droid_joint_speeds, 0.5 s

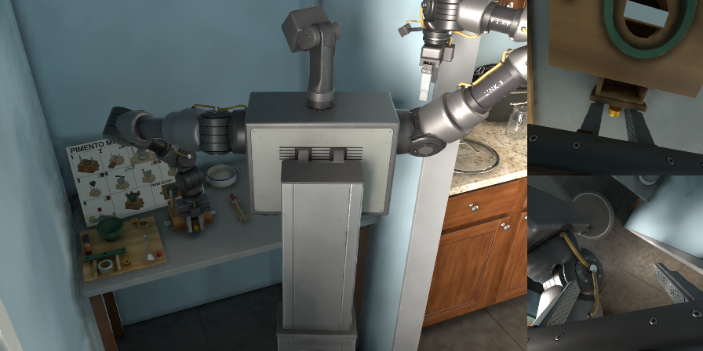R joints 27 142 43 140 -50 83 118, 161 -280 644, 0 0 -100, 92 -38 0, 110. L joints 70 61 -122 110 -45 -25 -25, 332 415 33, 0 0 -100, 39 -92 0, 30. Torso joints 897. Base. Camera -1101 55 1201, 83 6 -55, 6 -100 -3

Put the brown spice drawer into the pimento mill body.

[0.00, 0.00, 0.00, 0.00, 0.00, 0.00, 0.00, 0.00, 0.03, -0.03, 0.04, -0.14, -0.03, 0.12, -0.06, 0.73, 0.000, 0.000, 0.000, 0.000]
